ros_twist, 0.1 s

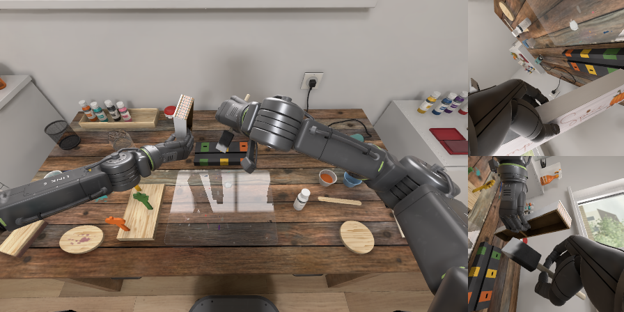R 505 2 1085, 57 -13 -81, 49 85 21, 0, tips 15 29 90, 16 45 91, 5 38 52, -8 36 47, -18 35 43. L 552 151 995, 99 -7 -11, 10 95 29, 16, tips 13 -21 105, 18 -57 105, 4 -42 103, -10 -45 102, -24 -47 92. Base. Head 0 52. Camera 129 1 1439, 62 0 -79, 0 -100 0

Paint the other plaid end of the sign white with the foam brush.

right_twist: {linear: {x: -0.025, y: 0.072, z: 0.189}, angular: {x: 0.02, y: -0.17, z: 0.45}}
right_gripper: {position: 0.000}
right_thumb: {thumb_x: 0.000, thumb_y: 0.000, thumb_z: 0.000}
right_index: {index_x: 0.000, index_y: 0.000, index_z: 0.000}
right_middle: {middle_x: 0.000, middle_y: 0.000, middle_z: 0.000}
right_ring: {ring_x: 0.000, ring_y: 0.000, ring_z: 0.000}
right_little: {little_x: 0.000, little_y: 0.000, little_z: 0.000}
left_twist: {linear: {x: 0.000, y: 0.000, z: 0.000}, angular: {x: 0.00, y: 0.00, z: 0.00}}
left_gripper: {position: 0.001}
left_thumb: {thumb_x: 0.000, thumb_y: 0.000, thumb_z: 0.000}
left_index: {index_x: 0.000, index_y: 0.000, index_z: 0.000}
left_middle: {middle_x: 0.000, middle_y: 0.000, middle_z: 0.000}
left_ring: {ring_x: 0.000, ring_y: 0.000, ring_z: 0.000}
left_little: {little_x: 0.000, little_y: 0.000, little_z: 0.000}
cmd_vel: {linear: {x: 0.000, y: 0.000}, angular: {z: 0.00}}
head: {pan: 0.00, tilt: 0.00}
